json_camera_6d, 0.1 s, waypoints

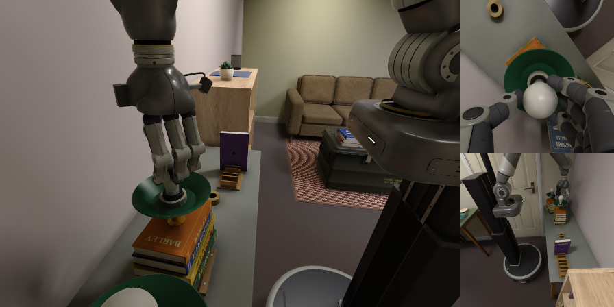R -118 20 415, -2 89 45, 61 37 -70, 47, tips 0 -32 175, 30 23 176, 0 38 179, -30 23 176. Base. Camera 510, 2 -89 -46
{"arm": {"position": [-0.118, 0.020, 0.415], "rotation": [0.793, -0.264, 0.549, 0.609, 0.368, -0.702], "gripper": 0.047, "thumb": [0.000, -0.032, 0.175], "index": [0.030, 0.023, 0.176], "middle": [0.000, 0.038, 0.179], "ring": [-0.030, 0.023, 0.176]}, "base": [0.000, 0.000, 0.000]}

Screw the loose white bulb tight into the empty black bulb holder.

{"arm": {"position": [-0.114, 0.019, 0.415], "rotation": [0.976, 0.122, -0.180, -0.216, 0.442, -0.871], "gripper": 0.033, "thumb": [0.000, -0.008, 0.167], "index": [0.030, 0.017, 0.175], "middle": [0.000, 0.014, 0.173], "ring": [-0.030, 0.017, 0.174]}, "base": [0.000, 0.000, 0.000]}
